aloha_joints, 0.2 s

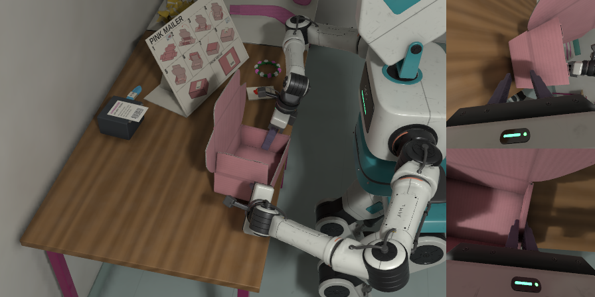R joints 78 34 -87 125 -116 93 103, 398 -100 25, 28 -1 -96, -21 -98 -5, 10. L joints 92 72 -108 109 -42 44 0, 438 172 77, 13 -79 -61, -20 -62 76, 52. Torso joints 253. Base. Camera 438 1169 1247, 6 -71 -70, -100 -8 0
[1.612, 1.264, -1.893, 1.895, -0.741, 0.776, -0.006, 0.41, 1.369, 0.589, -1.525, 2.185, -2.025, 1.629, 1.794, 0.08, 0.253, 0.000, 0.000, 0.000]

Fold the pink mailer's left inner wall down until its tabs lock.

[1.739, 1.174, -1.969, 1.981, -0.966, 0.732, 0.355, 0.42, 1.371, 0.550, -1.544, 2.147, -2.005, 1.645, 1.762, 0.04, 0.252, 0.000, 0.000, 0.000]
